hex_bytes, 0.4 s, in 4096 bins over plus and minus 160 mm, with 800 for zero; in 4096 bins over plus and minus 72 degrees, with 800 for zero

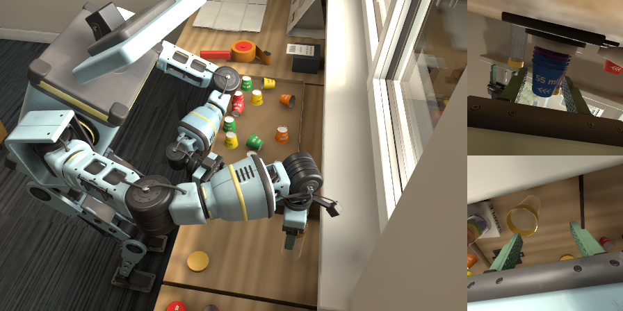R 138 829 528, 0 100 1, -17 1 -99, 78. L 6 931 751, 88 8 -47, 47 0 88, 56. Base. Camera 1002, 0 73 68, 100 0 0

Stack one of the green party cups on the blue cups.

8008008008008008004957AB8027FB8008008007CF800800800
